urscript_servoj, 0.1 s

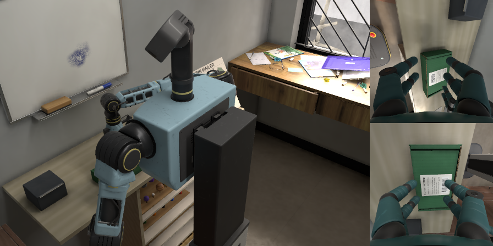R joints 69 23 -85 91 -107 88 69, 447 -45 969, -5 0 -100, -100 1 5, 51, tips 19 -35 132, 19 33 132, -19 33 132, -19 -33 132. L joints -2 20 -48 139 -11 -102 -133, 348 83 986, 50 -1 -86, 86 -2 50, 53, tips 19 36 132, 19 -34 132, -19 -34 132, -19 34 132. Torso joints 819. Base. Camera -511 680 1865, 53 -65 -55, -78 -63 0
servoj([1.2039, 0.4042, -1.4824, 1.5963, -1.8657, 1.5328, 1.1967]) # right
rq_move(138) # right
set_thumb([0.019, -0.035, 0.132]) # right
set_index([0.019, 0.033, 0.132]) # right
set_middle([-0.019, 0.033, 0.132]) # right
set_ring([-0.019, -0.033, 0.132]) # right
servoj([-0.0290, 0.3562, -0.8311, 2.4218, -0.1893, -1.7832, -2.3290]) # left
rq_move(133) # left
set_thumb([0.019, 0.036, 0.132]) # left
set_index([0.019, -0.034, 0.132]) # left
set_middle([-0.019, -0.034, 0.132]) # left
set_ring([-0.019, 0.034, 0.132]) # left
set_torso([0.819])
set_base([0.000, 0.000, 0.0000])

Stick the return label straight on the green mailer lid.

servoj([1.2229, 0.6198, -1.4444, 1.8252, -1.8153, 1.5820, 1.2009]) # right
rq_move(61) # right
set_thumb([0.019, -0.051, 0.132]) # right
set_index([0.019, 0.051, 0.132]) # right
set_middle([-0.019, 0.050, 0.131]) # right
set_ring([-0.019, -0.050, 0.130]) # right
servoj([-0.0286, 0.3555, -0.8321, 2.4213, -0.1905, -1.7842, -2.3288]) # left
rq_move(62) # left
set_thumb([0.019, 0.050, 0.131]) # left
set_index([0.019, -0.051, 0.131]) # left
set_middle([-0.019, -0.050, 0.131]) # left
set_ring([-0.019, 0.051, 0.131]) # left
set_base([0.000, 0.000, -0.0003])
